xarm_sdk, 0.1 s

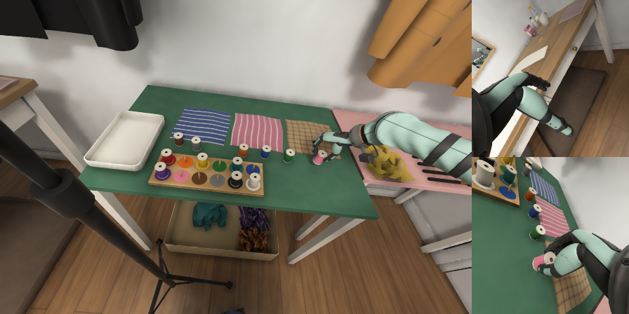R 506 -460 70, 0 0 -100, 92 38 0, 22, tips 13 21 105, 18 55 105, 3 57 105. L 432 528 167, 0 0 -100, -71 -70 0, 81, tips 13 10 103, 18 -89 104, 3 -89 105. Base. Head -20 32. Camera 240 -31 486, 59 -29 -75, -32 -94 11
right.set_servo_cartesian([505.9, -459.7, 69.9, -179.9, 0.0, 112.4])
right.set_gripper_position(234)
right.move_thumb(12.7, 21.2, 104.8)
right.move_index(17.6, 55.2, 105.0)
right.move_middle(3.0, 56.9, 105.1)
left.set_servo_cartesian([431.7, 528.0, 167.2, 179.9, -0.3, -45.2])
left.set_gripper_position(850)
left.move_thumb(12.7, 10.3, 103.3)
left.move_index(17.8, -89.0, 104.3)
left.move_middle(3.4, -89.5, 105.3)
base.move(0.0, 0.0, 0.0)
head.move(-19.9, 32.0)

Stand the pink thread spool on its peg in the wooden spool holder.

right.set_servo_cartesian([507.4, -450.9, 94.0, -179.9, 0.0, 112.4])
right.set_gripper_position(76)
right.move_thumb(12.9, 29.1, 103.3)
right.move_index(17.4, 50.5, 103.8)
right.move_middle(3.2, 54.2, 104.2)
left.set_servo_cartesian([431.8, 528.2, 167.0, 179.9, -0.3, -45.2])
base.move(0.0, 0.1, 0.0)
head.move(-19.8, 32.1)
